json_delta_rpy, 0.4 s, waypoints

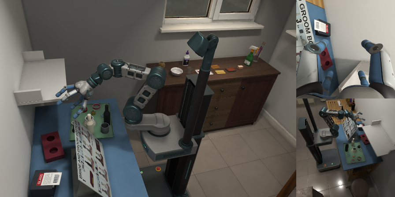R 590 -21 397, 79 18 -58, 48 -78 40, 133, tips 0 -77 160, 74 0 161, 0 74 161, -74 0 161. Base. Camera 542 1027 1211, -28 -75 -60, -95 29 8

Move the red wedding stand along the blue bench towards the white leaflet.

{"arm": {"position": {"x": 91.4, "y": 16.1, "z": -77.2}, "rotation": {"roll": -11.6, "pitch": 19.2, "yaw": 10.4}, "grip": 0.92, "thumb": {"thumb_x": 0.0, "thumb_y": -6.0, "thumb_z": -2.9}, "index": {"index_x": 9.2, "index_y": 0.0, "index_z": -3.7}, "middle": {"middle_x": 0.0, "middle_y": 9.2, "middle_z": -3.7}, "ring": {"ring_x": -9.2, "ring_y": 0.0, "ring_z": -3.7}}}
